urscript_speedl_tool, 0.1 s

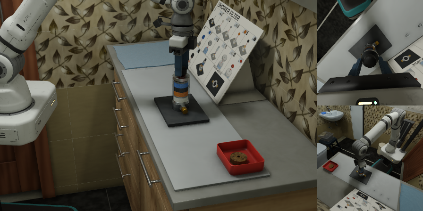R 73 579 1373, 0 100 0, 39 0 92, 50. Base. Camera 1604, 0 46 89, 100 0 0

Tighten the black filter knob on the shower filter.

speedl(in_tool([0.000, 0.000, 0.000, 0.00, 0.00, 0.00]), a=5)
rq_move(139)
set_base([0.000, 0.000, 0.00])
